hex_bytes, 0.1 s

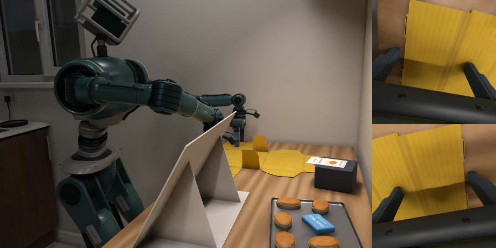R 87 416 1158, 2 100 3, -35 4 -94, 108. L 250 416 1582, 0 100 -4, -35 -4 -93, 108. Base. Camera 431, -1 20 98, 100 4 0

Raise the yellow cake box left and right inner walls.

7FA7AE7FA80080080004A7FE84B7F1800800800057800800800
